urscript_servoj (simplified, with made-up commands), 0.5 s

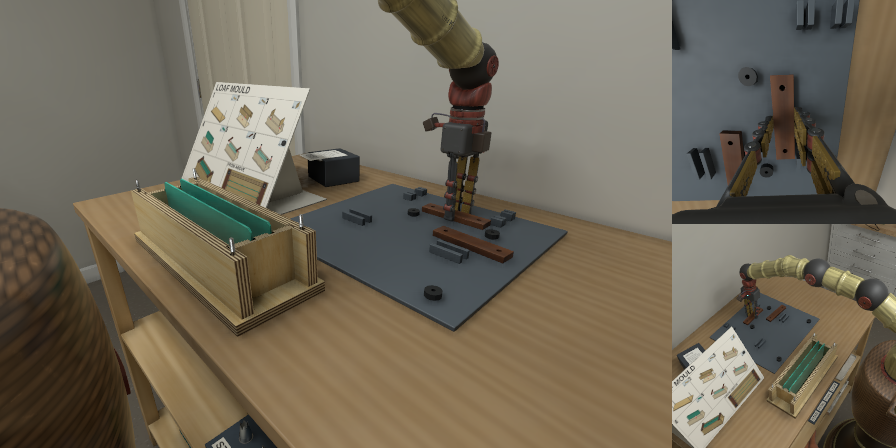R joints 1 66 14 38 0 62 86, 855 -7 31, 0 0 -100, 100 6 0, 32. Torso joints 309. Base. Camera 179 -410 325, 59 70 -40, 76 -65 -1
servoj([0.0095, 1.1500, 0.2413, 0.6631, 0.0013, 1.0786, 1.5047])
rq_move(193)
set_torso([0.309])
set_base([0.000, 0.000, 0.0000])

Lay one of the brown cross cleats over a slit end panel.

servoj([0.0082, 1.1134, 0.2399, 0.6824, 0.0010, 1.0971, 1.5059])
rq_move(255)
